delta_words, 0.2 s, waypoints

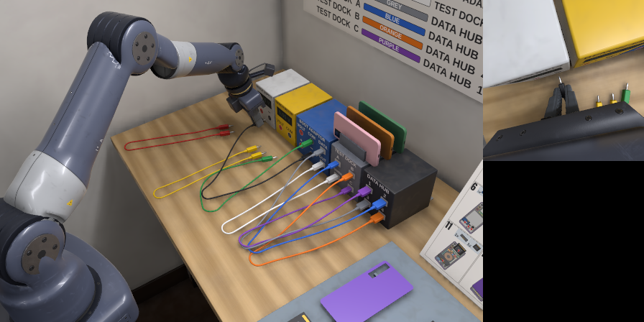R -27 733 999, 26 95 15, 50 -1 -86, 10. Camera 771, -6 66 75, 100 9 0

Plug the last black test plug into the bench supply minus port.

R right 2 away 2 tipleft 1 close 10
